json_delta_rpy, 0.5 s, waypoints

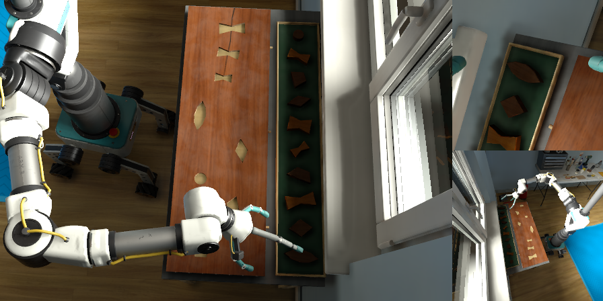R 752 -409 130, 63 -5 -78, -78 7 -63, 161, tips 0 -87 200, 75 44 200, -75 44 200. Base. Camera 660 -573 1377, -6 30 -95, 98 22 0

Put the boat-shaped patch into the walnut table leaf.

{"arm": {"position": {"x": 28.7, "y": -1.0, "z": -23.5}, "rotation": {"roll": 0.0, "pitch": -0.1, "yaw": 0.0}, "grip": 0.68, "thumb": {"thumb_x": 0.0, "thumb_y": 22.2, "thumb_z": 0.0}, "index": {"index_x": -18.9, "index_y": -10.8, "index_z": 0.0}, "middle": {"middle_x": 18.9, "middle_y": -10.8, "middle_z": 0.0}}, "base": {"forward": 0.0, "left": 0.4, "turn_left": 0.0}}
